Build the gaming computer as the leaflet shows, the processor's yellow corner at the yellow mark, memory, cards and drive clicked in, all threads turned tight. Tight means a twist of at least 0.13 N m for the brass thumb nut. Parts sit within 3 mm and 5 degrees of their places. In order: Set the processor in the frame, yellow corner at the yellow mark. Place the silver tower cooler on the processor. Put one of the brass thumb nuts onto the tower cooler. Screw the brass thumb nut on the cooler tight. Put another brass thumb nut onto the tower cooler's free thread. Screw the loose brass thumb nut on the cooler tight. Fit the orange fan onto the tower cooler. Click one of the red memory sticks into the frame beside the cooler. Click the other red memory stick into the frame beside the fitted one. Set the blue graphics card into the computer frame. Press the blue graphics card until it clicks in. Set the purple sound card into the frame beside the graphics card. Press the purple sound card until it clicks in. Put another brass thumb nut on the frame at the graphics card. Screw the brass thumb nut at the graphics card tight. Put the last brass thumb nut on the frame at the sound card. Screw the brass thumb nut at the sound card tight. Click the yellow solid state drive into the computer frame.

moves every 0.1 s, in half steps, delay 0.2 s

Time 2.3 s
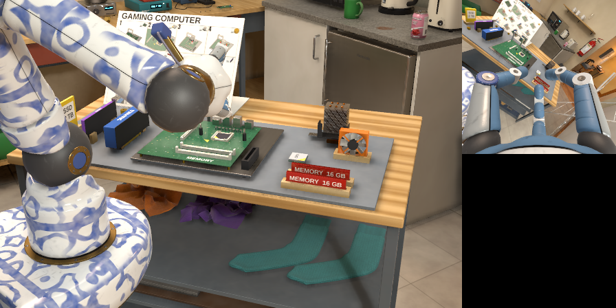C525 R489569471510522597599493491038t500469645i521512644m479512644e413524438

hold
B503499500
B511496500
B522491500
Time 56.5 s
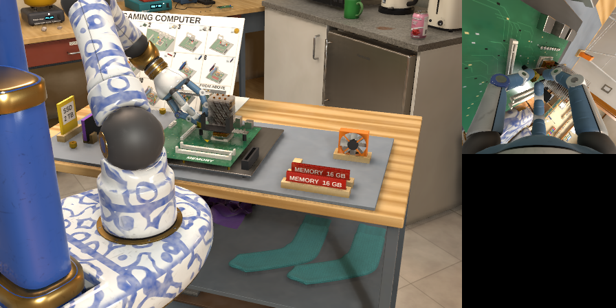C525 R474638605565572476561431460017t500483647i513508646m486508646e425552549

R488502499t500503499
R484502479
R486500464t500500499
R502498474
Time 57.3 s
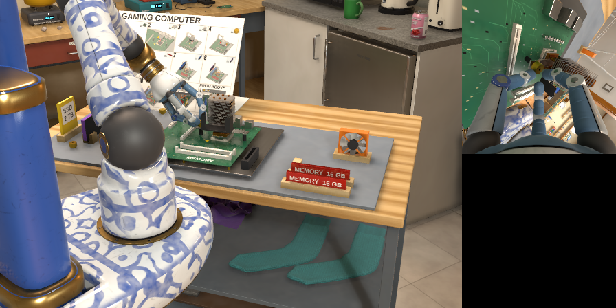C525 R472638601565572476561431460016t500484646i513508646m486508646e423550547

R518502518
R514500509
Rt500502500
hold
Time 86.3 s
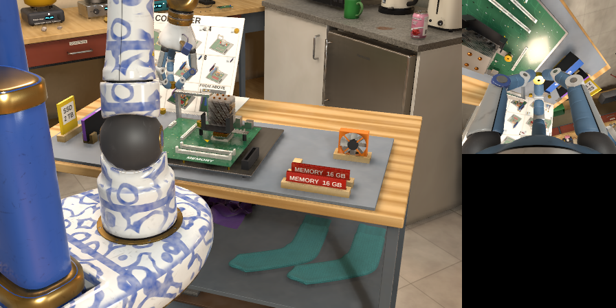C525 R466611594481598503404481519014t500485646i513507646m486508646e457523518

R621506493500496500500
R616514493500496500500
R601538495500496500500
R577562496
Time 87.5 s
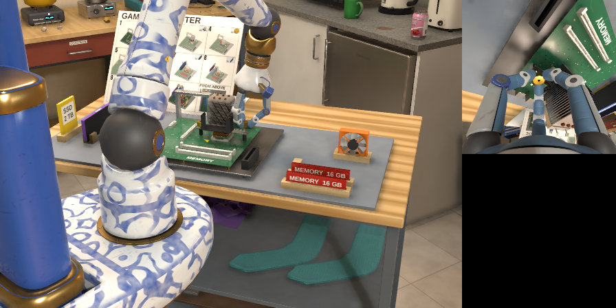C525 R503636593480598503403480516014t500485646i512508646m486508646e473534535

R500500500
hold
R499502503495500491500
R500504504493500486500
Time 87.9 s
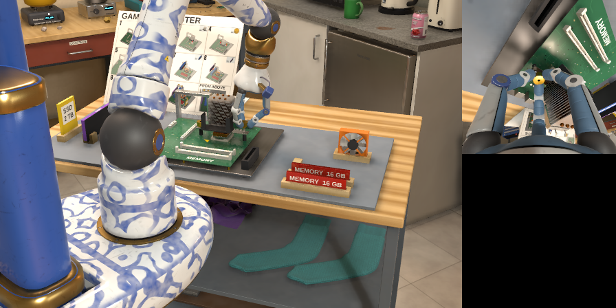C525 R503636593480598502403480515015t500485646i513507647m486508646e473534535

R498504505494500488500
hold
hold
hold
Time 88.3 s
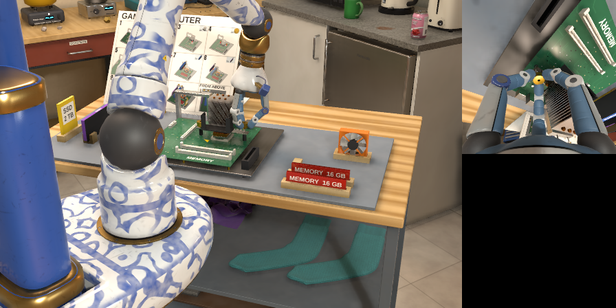C525 R503637593488599499402488515015t500485646i513507647m486508646e470535536

hold
R501502497
R501504497
R502506499
R502508499
R500508500
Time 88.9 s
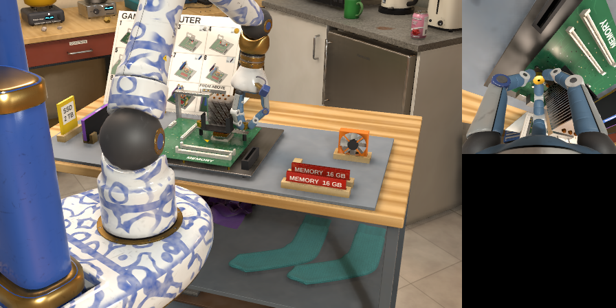C525 R503638593488599499402488515015t500485646i513507647m486508646e470535536

R500508500
hold
Rt500506498i491496495m509495496
Rt500506497i490495494m510494495
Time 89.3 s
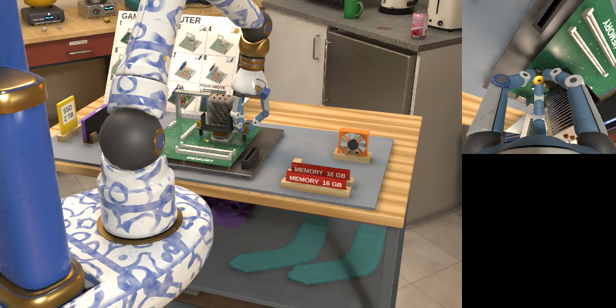C525 R503639593488599499402488515015t500485646i513507647m486508646e470535537

Rt500507497i489494494m511494495
Rt500505498i492496496m509495496
Rt500502500i497499499m503498499
Rt500499500i501500500m499500500
Rt500498500i501501500m499501500
Rt500498500i502501500m499501500
R500502500t500497500i502501500m498501500
Rt500496500i503502500m497502500
Ri503502500m497501500
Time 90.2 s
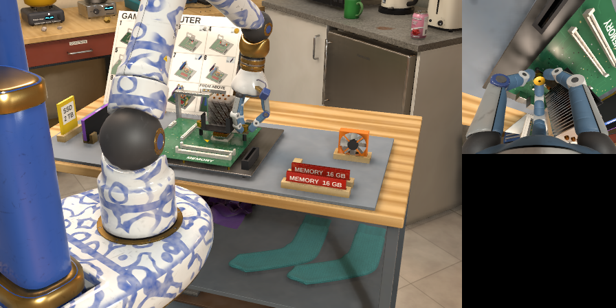C525 R503640593488599499402488515020t500483646i515509647m484510647e470536537

Rt500498500i503501500m499500500
Rt500499500
R500496500t500499500
R502482499502500504500
R503470501504502512500
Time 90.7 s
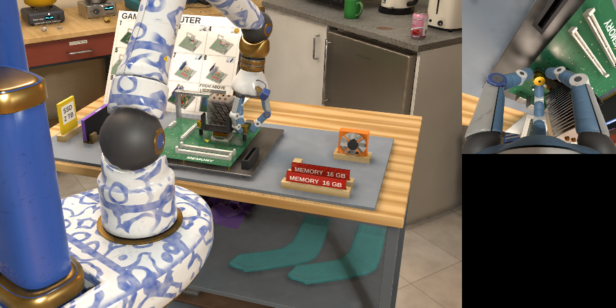C525 R503640593488599499402488515026t500480646i518510647m482511647e470535537

R506472503512502532500
R509482509521502550500
R513492511529504559500
R514494513530504561500
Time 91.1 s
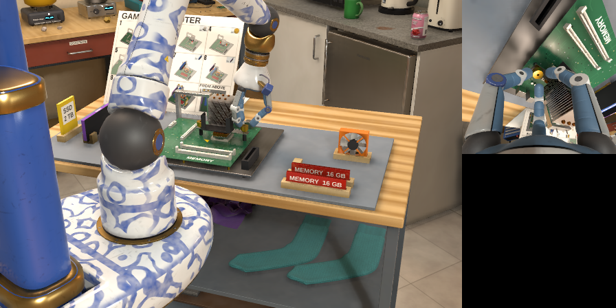C525 R504635594473596504405473515026t500479646i518510647m482511647e478536535

R513496511526504554500e580548501
R509496509520502543500
R503498505511502526500
hold
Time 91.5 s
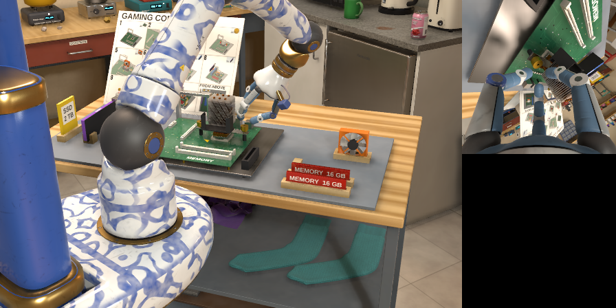C525 R505633597439576522424436509026t500479646i518510647m482511647e494545534

hold
hold
hold
hold
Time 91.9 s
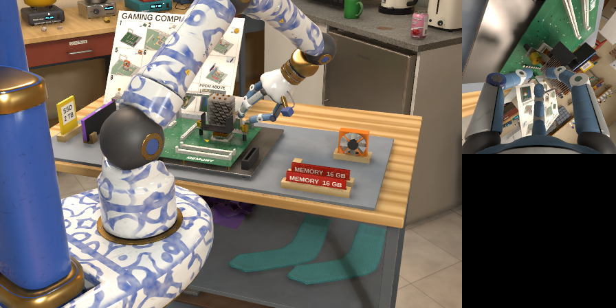C525 R505632598433570524429430507026t500479646i518510647m482510647e496546534

hold
R499502498
hold
R500500500
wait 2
R503508501t500504500i495498500m504497500
R504514503
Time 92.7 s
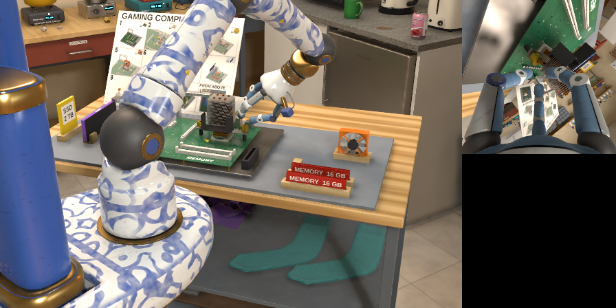C525 R505633597433570524429430507026t500479646i518510647m482510647e496546534

R504518503501500502500t500504500i496498500
R500518500t500503499i496497498m505498498
R490512494t500501500i499499500m501500500
R481506490
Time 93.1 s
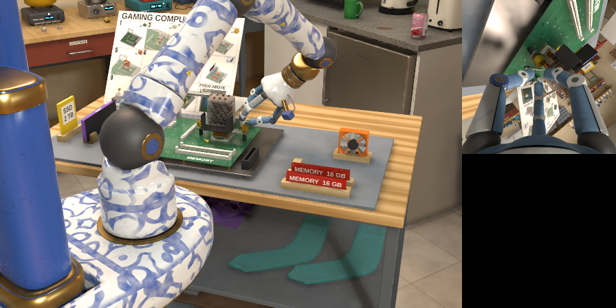C525 R506636598433570525429430507017t500483646i514508647m486508647e498548535

R489502488t500500501i501501501
R503500485
R507500478
R500500475
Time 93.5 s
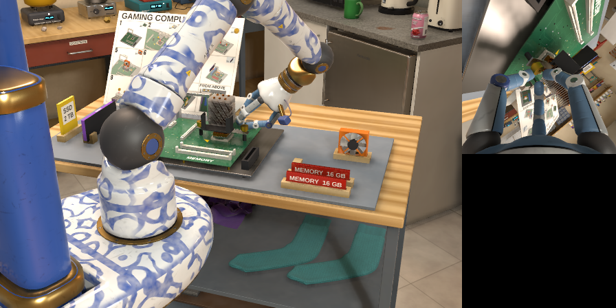C525 R504637596433570525429430507016t500484647i513508647m487508646e497547534

R492500477500500500500
R487500480
R481500485t500502499
R479500491t500503499
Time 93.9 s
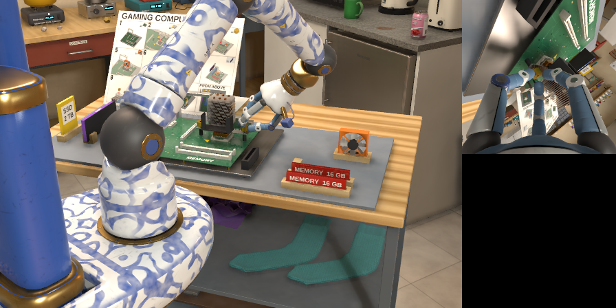C525 R505637592433570526429430507017t500482647i513508647m487508647e497544532

R490500489
R507500487t500503499
R526500502
R535500524t500500499
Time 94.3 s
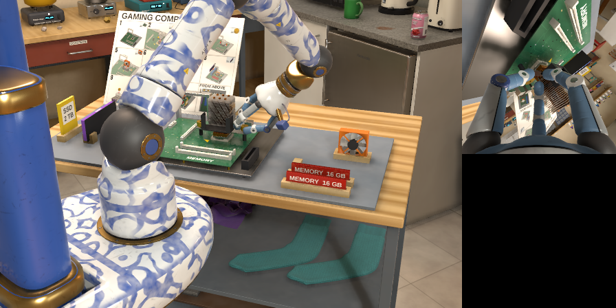C525 R502637589433570525429430507016t500483647i513508647m487508647e496543531

R517500545t500499500
R493500551e494520528
R477498530
R479500502
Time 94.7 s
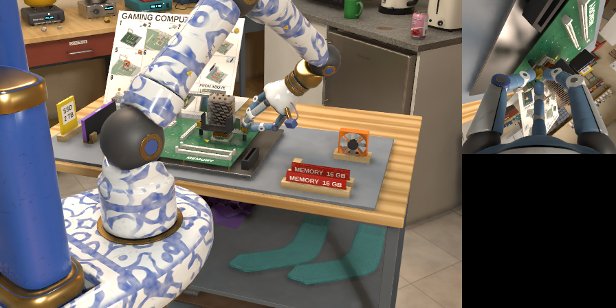C525 R507637593433570525429430507015t500485646i514508647m487508647e499547533

R494498485
R507498483
R507500478
R503500476t500501500
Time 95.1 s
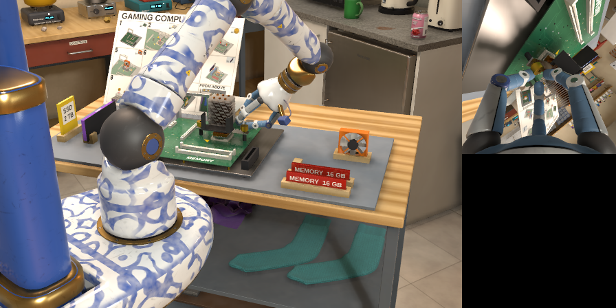C525 R504637596433570525429430507016t500483647i514508647m487508647e497547534

R494500476
R487500480t500502500
R481500485
R479500491t500503499
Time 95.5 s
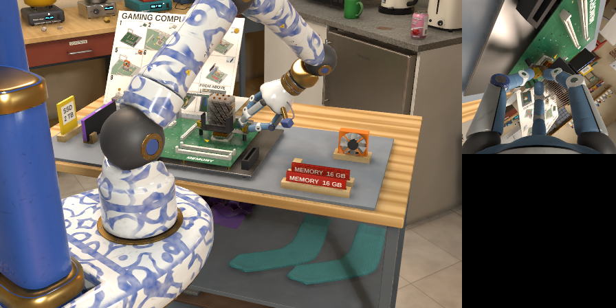C525 R505637592433570525429430507017t500482647i514508647m487508647e497545532

R490500489
R507500487t500504499
R526500502t500503499
R535500524t500500499
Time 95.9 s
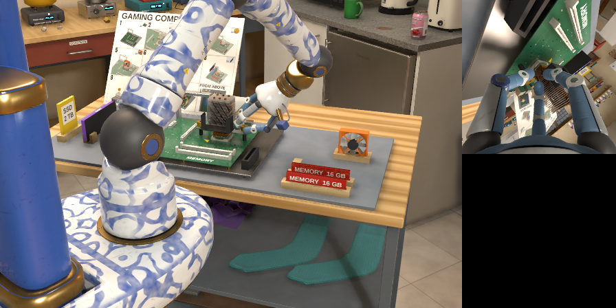C525 R502637589433570525429430507016t500484647i514508647m487508647e496543531

R517500545t500499500
R492500549t500498501
R478500527
R480500501
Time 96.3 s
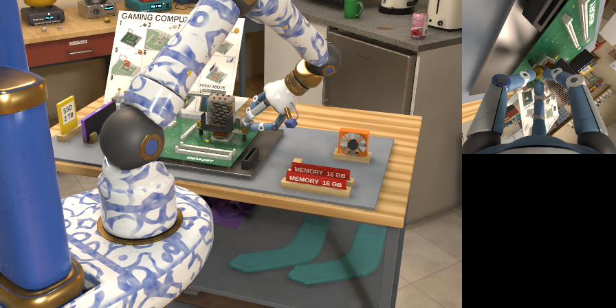C525 R507637595433570525429430507015t500485646i514508647m487508647e498548534

R493498486
R505498484
R507500478t500501499
R503500476
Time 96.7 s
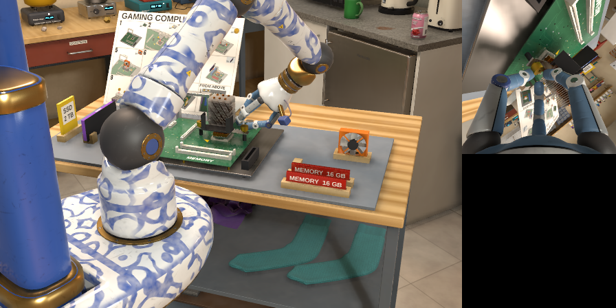C525 R504637596433570525429430507017t500483647i514508647m487508647e497547534

R494500476t500502499
R487500480t500503499
R481498485e486488498
R481500490
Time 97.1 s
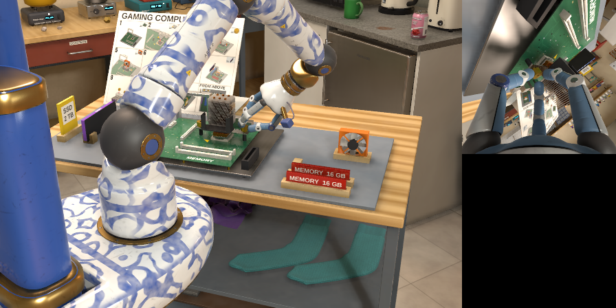C525 R505637592433570525429430507017t500482647i514508647m487508647e497544531

R491500487t500504499
R507498487
R524500503
R534500525t500499500
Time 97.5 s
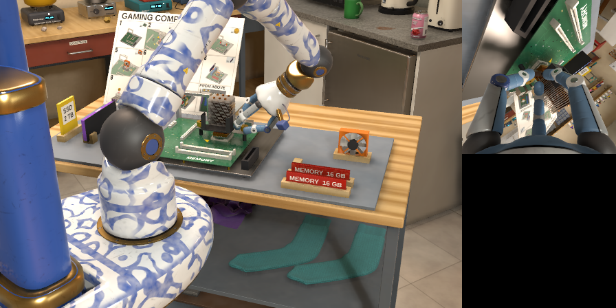C525 R502637589433570525429430507015t500485646i514508647m487508647e496543531

R517500545
R494500548
R480500526
R480500501
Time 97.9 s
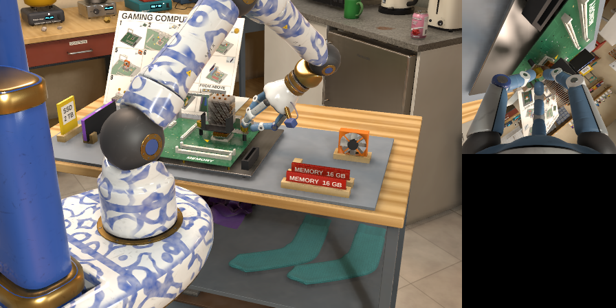C525 R507637595433570525429429507015t500485646i514508647m487508647e498548535

R493498486
R505498484
R507500478
R501500477t500501500
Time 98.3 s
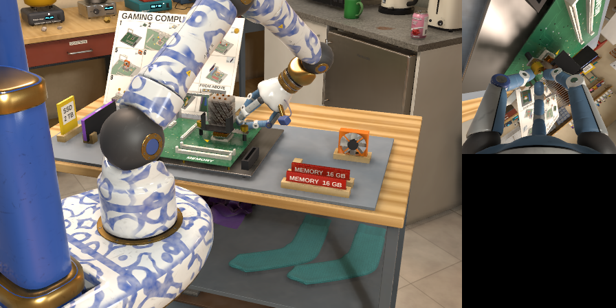C525 R504637596433570525429430507016t500483647i514508647m487508647e497547534

R494500476
R487500480
R481500485
R479500491
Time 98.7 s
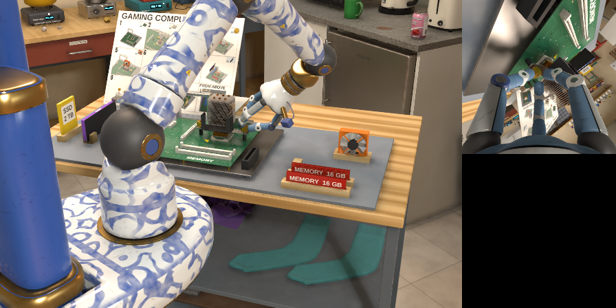C525 R505637592433570525429430507017t500483647i514508647m487508647e497545532

R491500487t500503499
R507500487
R526500502
R534500525t500499500
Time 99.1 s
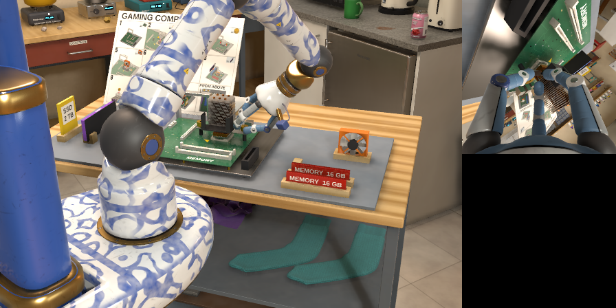C525 R502637589433570525429430507016t500483647i514508647m487508647e496543531

R517500545t500499500e505528527
R493500551
R479500529
R480500501
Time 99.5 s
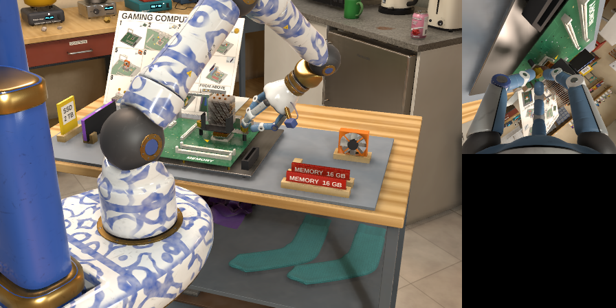C525 R507637594433570525429430507016t500484646i514508647m487508647e498547533

R494498485
R504498482
R507500478t500501500
R503500476
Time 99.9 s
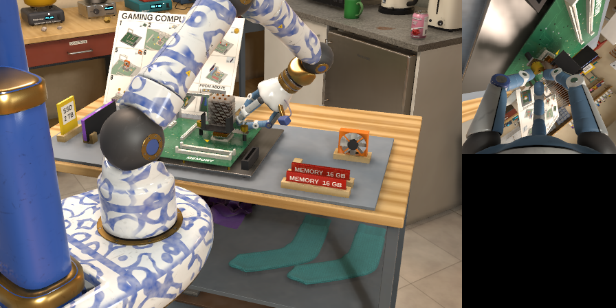C525 R504637596433570525429430507017t500483647i514508647m487508647e497547534

R494500476
R487500480
R482500487t500503499
R479500491
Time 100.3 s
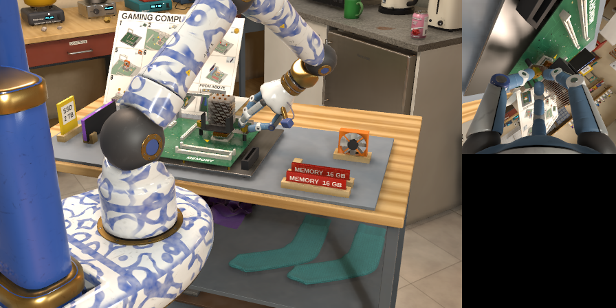C525 R505637592433570525429430507017t500482647i514508647m487508647e497545532

R485498497
R491498500t500503499
Rt500504499
R496500502
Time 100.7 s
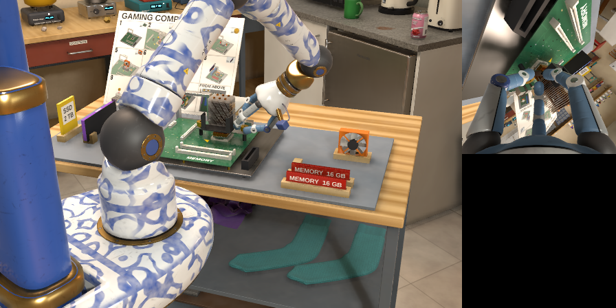C525 R502637590433570525429430507017t500482647i514508647m487508647e495543531

hold
Rt500504498
Rt500504498
hold
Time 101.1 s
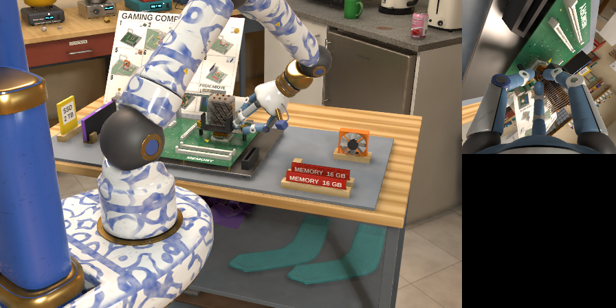C525 R502637590433570525429430507017t500483647i514508647m487508647e495543531

R503500496
R510500488500500500500t500505498
R521500496
R535500515t500499500
R527502538t500497501
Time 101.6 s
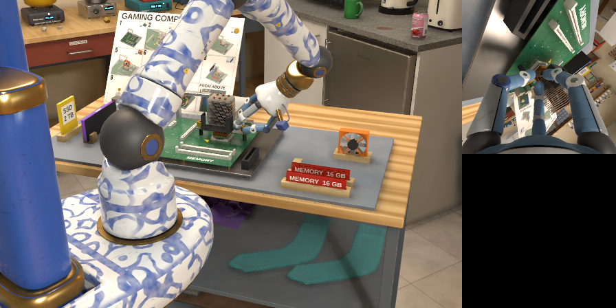C525 R502637589433570525429430507014t500486646i514508647m487508647e496543531

R502502551
R482498539
R477498512
R486498491
